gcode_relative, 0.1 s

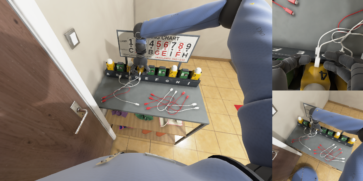R 801 -12 101, -1 0 -100, 7 100 0, 33, tips 0 -28 158, 15 27 160, -15 27 160. Base. Camera 134 -1 714, 62 2 -79, 3 -100 0

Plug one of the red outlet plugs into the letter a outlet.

G91 G1 X-1.9 Y1.0 Z0.5
